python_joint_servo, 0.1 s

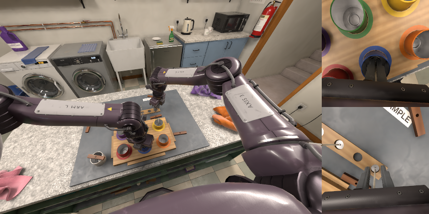R joints 98 15 -124 61 -58 20 -79, 632 -127 33, 9 8 -99, 65 -76 0, 24. L joints 101 15 -112 113 -65 -4 -24, 384 0 47, 10 -7 -99, -50 -87 1, 2. Torso joints 748. Base. Camera 134 -21 598, 65 -18 -74, -26 -96 0
right.servo_j([1.704, 0.259, -2.156, 1.063, -1.005, 0.353, -1.379])
right.gripper.move(0.024)
left.servo_j([1.755, 0.261, -1.957, 1.971, -1.137, -0.076, -0.411])
left.gripper.move(0.002)
torso.move(0.748)
base.move(0.000, 0.000, 0.000)

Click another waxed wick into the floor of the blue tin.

right.servo_j([1.703, 0.259, -2.156, 1.062, -1.005, 0.353, -1.379])
left.servo_j([1.751, 0.260, -1.959, 1.969, -1.135, -0.080, -0.412])
left.gripper.move(0.000)
